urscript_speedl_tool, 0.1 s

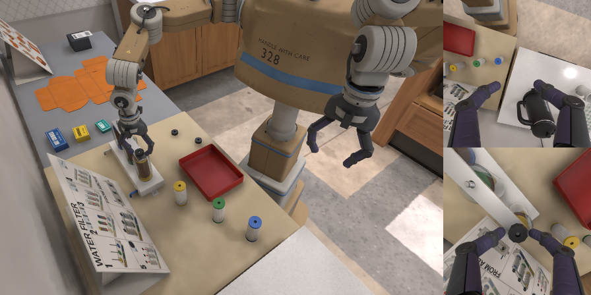R -261 713 652, 0 100 0, 99 0 -14, 37, tips 0 -27 146, 0 27 146. L 248 425 394, 0 100 0, 83 0 -56, 54, tips 0 35 146, 0 -35 147. Base. Camera 888, 3 72 69, 100 -4 0

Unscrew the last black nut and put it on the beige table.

speedl(in_tool([-0.002, 0.008, -0.003, 0.01, 0.01, 2.07]), a=5) # right
rq_move(180) # right
set_thumb([0.000, 0.000, 0.000]) # right
set_index([0.000, 0.000, 0.000]) # right
speedl(in_tool([0.000, 0.000, 0.000, 0.00, 0.00, 0.00]), a=5) # left
rq_move(146) # left
set_thumb([0.000, 0.000, 0.000]) # left
set_index([0.000, 0.000, 0.000]) # left
set_base([0.000, 0.000, 0.00])
